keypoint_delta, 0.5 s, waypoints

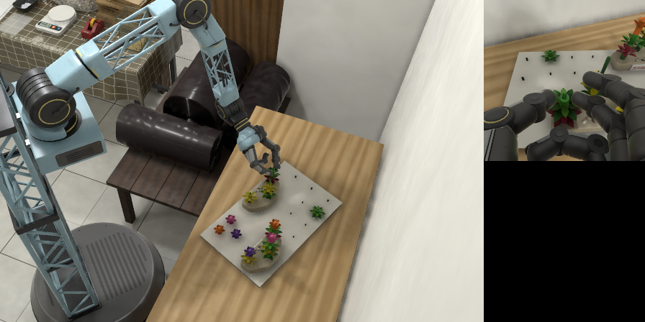R 176 1498 1145, 58 50 -64, -75 2 -66, 19, tips 0 -23 175, 30 32 178, 0 19 178, -30 -25 119. Base. Camera 2470, 3 79 62, 100 -4 0

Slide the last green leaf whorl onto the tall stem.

R499492499505500503499501497t500500501i500500500m500501500r500500500 B500500500
